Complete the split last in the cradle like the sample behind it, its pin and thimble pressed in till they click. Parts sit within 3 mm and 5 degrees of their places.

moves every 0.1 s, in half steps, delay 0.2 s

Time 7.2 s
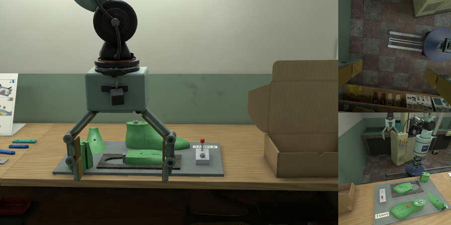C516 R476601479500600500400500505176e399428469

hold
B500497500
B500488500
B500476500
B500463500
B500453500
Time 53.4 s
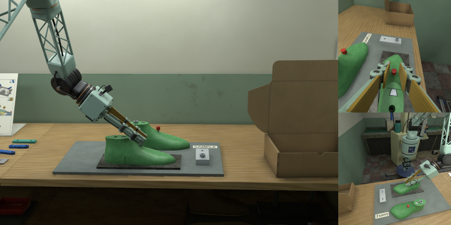C516 R472637656577564497496501400028e398483595

R521472499500502500500
R561486498500502497500
R595506499499500496500
R611514495499500496500
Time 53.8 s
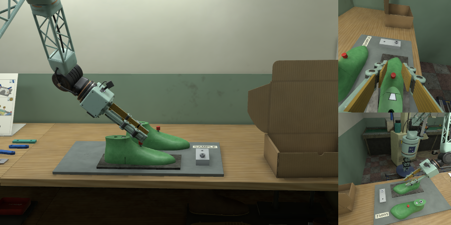C516 R477633656577564497495501400044e401481593

R609512496500500494500
R609510496502500493500
R608512498502498493500
R606512496502498493500
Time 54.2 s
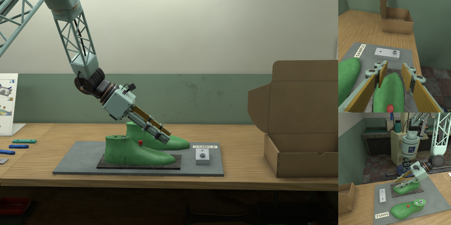C516 R500636655579561495494500400044e416487593

R596510497502498493500
R575508498500498494500
R550504497500498494500
R523502501
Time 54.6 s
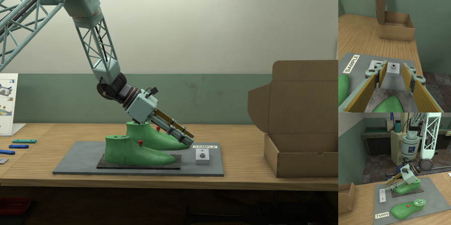C516 R520638653581559495494500400044e428493593

hold
hold
hold
R511514500
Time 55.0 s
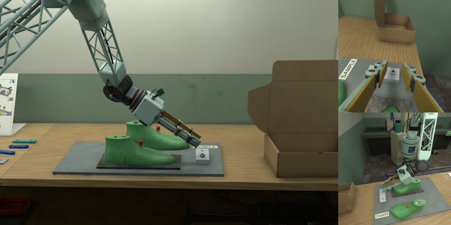C516 R523638654582558495494500400044e430494593

R520528501501498499500
R525540501
R524540499
R520532501
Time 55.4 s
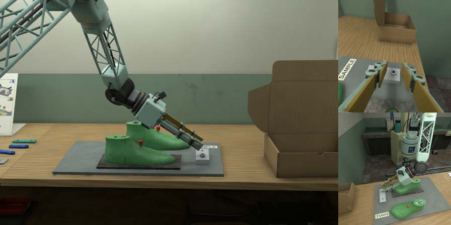C516 R526643653582557496495500400044e432498594

R514526500
R506514500
R503504500
hold
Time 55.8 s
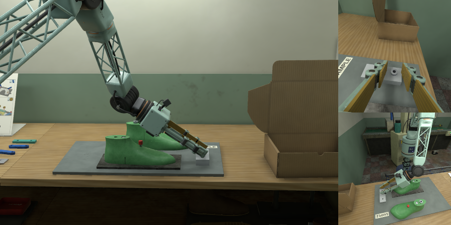C516 R529648654582557496495500400044e435502595

R500498500500500500460
R500500500500500500460
R500500500500500500460
R500500500500500500461
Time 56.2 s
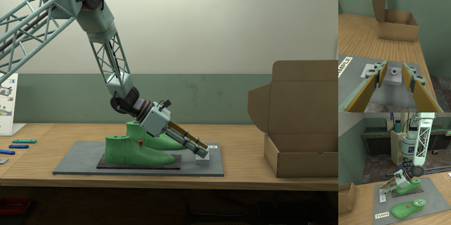C516 R529648654582557496495500400039e435503595

hold
hold
hold
hold
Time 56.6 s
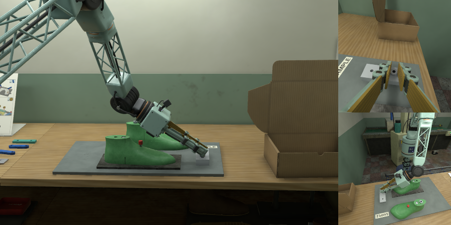C516 R529648654582557496495500400019e435503595

R500480500
R500458500
R500432500
R494420500
R473416501499498501500
R446420501500494500500
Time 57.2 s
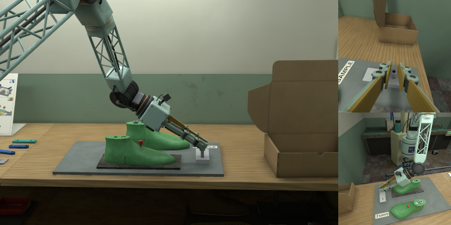C516 R529639654582557497496501400019e433493591

R425432502499492499500
R414442501499494499500
R405460501497494500500
R400478501497494500500
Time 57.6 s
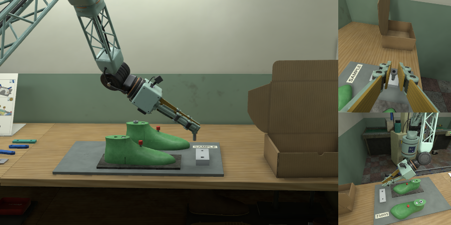C516 R517623654582557502502501400019e423478586

R395494502499494501500
R395500502499494501500
R395502502499492501500
R392502502499492501500
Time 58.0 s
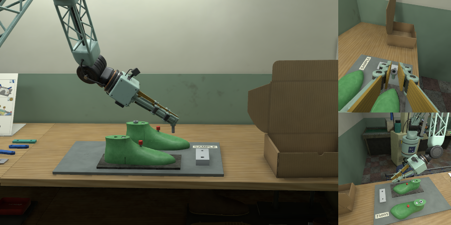C516 R496618654582557507507501400019e409472585

R392500502499492501500
R392502502499492501500
R394504501499492501500
R395502502499492501500
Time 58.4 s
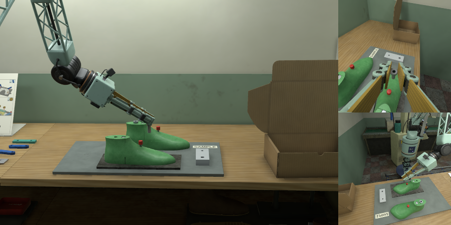C516 R474618655581557512514501401019e395468585

R405500501499494501500
R418502503499496501500
R448514503499496501500
R474522502
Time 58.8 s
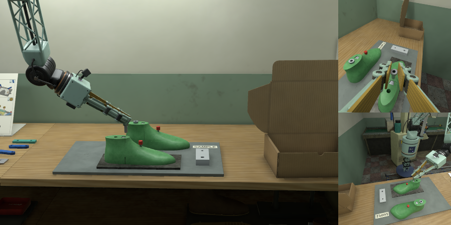C516 R454618655581557517520501402019e382466585

R493518501
hold
hold
R501502499
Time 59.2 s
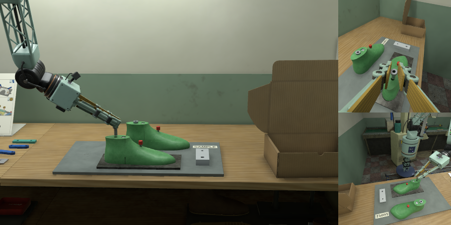C516 R448621656580557517521500402019e380468586

hold
R500506500
R500510500503502500500
R500512500
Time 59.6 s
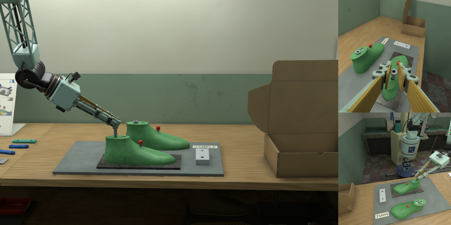C516 R448621655580557518521500402019e380468586

R500512500
R500512500
R501512499
R500512500
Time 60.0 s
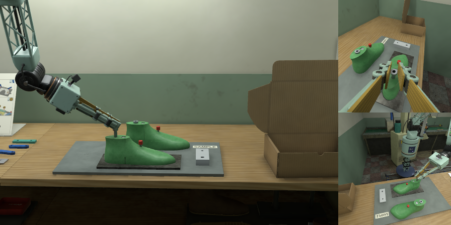C516 R448624656580557518520502402019e380470588

R500510500
R500512500
R500512500
R500512500
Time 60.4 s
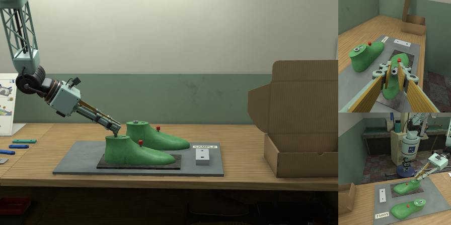C516 R448626656580557518520501402019e380472589

R500512500
R500512500
R500512500
R500512500
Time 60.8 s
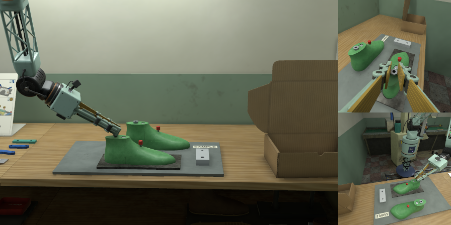C516 R448629656580557517520502402019e380474590

R500514500
R500518500
R500520500
hold
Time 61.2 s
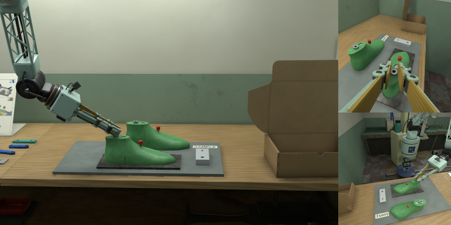C516 R448630656581556518520502402020e380475591

R500500500
hold
hold
hold
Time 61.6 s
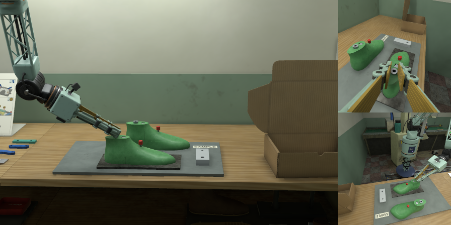C516 R448630656581557518520501402019e380475591

hold
hold
R500502500500500500514
hold
hold
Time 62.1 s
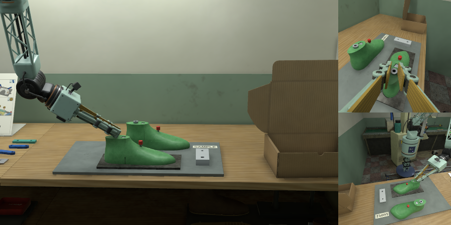C516 R448630656580557517520502402020e380475591

hold
R501500499
R501494499
R500488500
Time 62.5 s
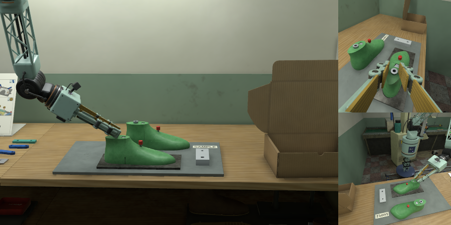C516 R448630656580557517520502402033e380475591

R500484500
R500488500
R500494500
hold
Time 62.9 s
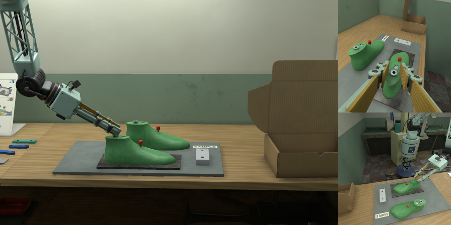C516 R448628655580557518520502402034e380473589

hold
R500500500500500500473
hold
hold
hold
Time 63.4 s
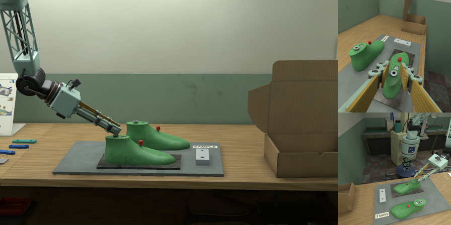C516 R448627656580557518520502402033e380473589

hold
hold
hold
R500506500
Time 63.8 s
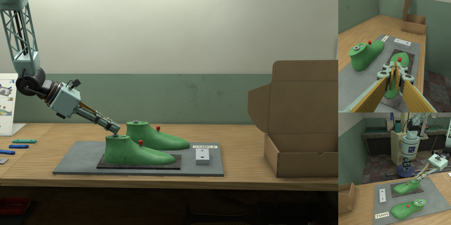C516 R448627656580557518520502402003e380473589

R500512500
R500516500
R499516499
R500522500
R500526500
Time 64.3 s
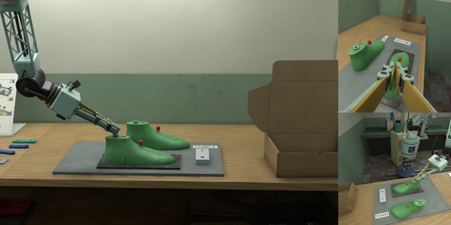C516 R448628656581557518520502402002e380474590

hold
hold
R496492498
R486458497500498503540
